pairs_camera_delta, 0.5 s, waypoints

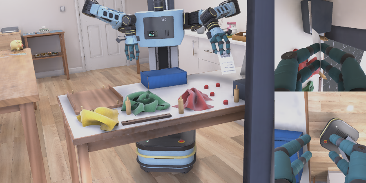R -29 -202 1921, 8 95 29, -37 -24 90, 33, tips 19 -25 131, 19 25 132, -19 25 132, -19 -25 131. L 420 -188 1561, 25 89 -38, 19 -43 -88, 0, tips 19 4 131, 19 -6 130, -19 -6 130, -19 5 130. Base. Camera 491, -7 -96 -28

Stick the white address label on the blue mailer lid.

R: position x=-4 y=+18 z=-89 rotation rx=-2.3 ry=-25.4 rz=-7.4 grip=+1 thumb thumb_x=+0 thumb_y=+0 thumb_z=+0 index index_x=+0 index_y=+0 index_z=+0 middle middle_x=+0 middle_y=+0 middle_z=+0 ring ring_x=+0 ring_y=-1 ring_z=+0 | L: position x=-162 y=-22 z=+126 rotation rx=+0.8 ry=+1.7 rz=+0.8 thumb thumb_x=+0 thumb_y=-16 thumb_z=-9 index index_x=+0 index_y=+21 index_z=-12 middle middle_x=+0 middle_y=+21 middle_z=-12 ring ring_x=+0 ring_y=-20 ring_z=-12 | base forward=+0 left=+0 turn_left=+0.0
